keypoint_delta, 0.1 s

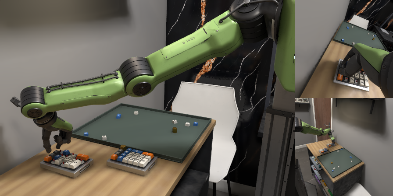R -296 445 860, -23 97 9, 56 5 83, 10, tips 15 29 124, 15 64 126, 6 43 74, -10 41 66. Base. Camera 500, 0 31 95, 100 -1 0

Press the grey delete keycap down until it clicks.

R497500497490497493499501497t500500500i500501500m500500499r500500499 B500500500
